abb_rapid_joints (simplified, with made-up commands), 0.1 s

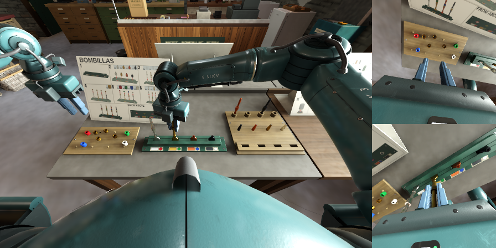R joints 97 6 -102 92 -83 79 -78, 407 49 115, 0 0 -100, -31 -95 0, 15. L joints 107 73 -101 105 -84 94 -148, 420 377 190, 0 1 -100, 0 -100 -1, 30. Torso joints 368. Base. Head 0 50. Camera 106 0 492, 64 0 -77, 0 -100 0
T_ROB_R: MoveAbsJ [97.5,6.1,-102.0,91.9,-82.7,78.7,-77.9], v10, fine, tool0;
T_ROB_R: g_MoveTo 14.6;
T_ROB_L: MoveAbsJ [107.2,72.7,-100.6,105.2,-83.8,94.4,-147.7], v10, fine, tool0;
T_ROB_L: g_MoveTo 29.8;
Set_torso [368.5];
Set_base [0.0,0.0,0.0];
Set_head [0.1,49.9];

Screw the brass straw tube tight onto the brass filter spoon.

T_ROB_R: MoveAbsJ [98.3,5.9,-103.0,91.9,-81.9,77.7,-50.8], v40, fine, tool0;
T_ROB_R: g_MoveTo 8.8;
T_ROB_L: MoveAbsJ [107.3,72.7,-100.6,105.2,-83.8,94.5,-147.7], v10, fine, tool0;
Set_base [-0.3,-0.2,0.0];
